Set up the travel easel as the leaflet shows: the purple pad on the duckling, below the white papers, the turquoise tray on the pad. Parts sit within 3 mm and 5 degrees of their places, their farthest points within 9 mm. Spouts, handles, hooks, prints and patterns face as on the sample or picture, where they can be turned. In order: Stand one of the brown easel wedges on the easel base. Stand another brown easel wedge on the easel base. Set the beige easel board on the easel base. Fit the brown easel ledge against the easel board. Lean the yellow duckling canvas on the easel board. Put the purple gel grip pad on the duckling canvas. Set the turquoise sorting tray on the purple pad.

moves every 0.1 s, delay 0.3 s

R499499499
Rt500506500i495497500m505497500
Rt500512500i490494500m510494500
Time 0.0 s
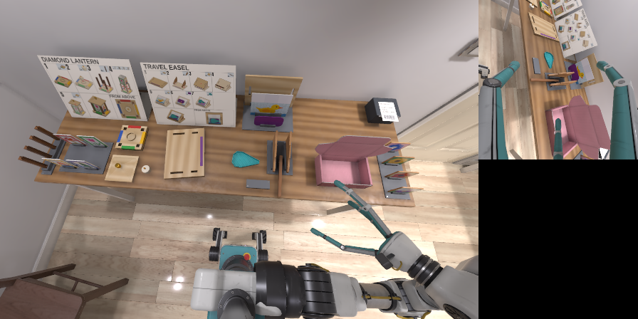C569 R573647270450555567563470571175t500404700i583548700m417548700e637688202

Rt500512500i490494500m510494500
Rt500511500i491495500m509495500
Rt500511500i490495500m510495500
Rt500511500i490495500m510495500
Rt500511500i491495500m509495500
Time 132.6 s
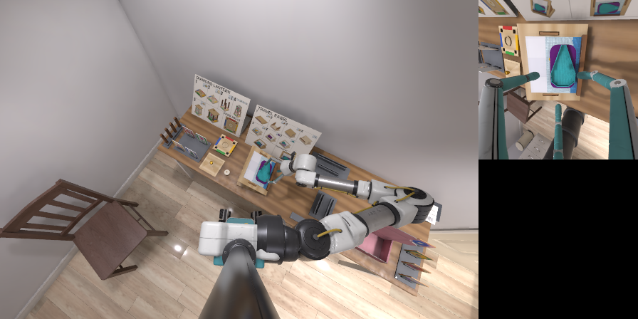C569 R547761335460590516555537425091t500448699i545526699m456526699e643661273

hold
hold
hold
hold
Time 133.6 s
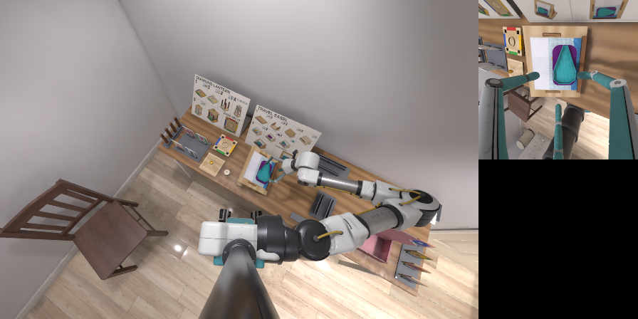C569 R547758335460590516555537425091t500448699i545526699m456526699e643660271

done
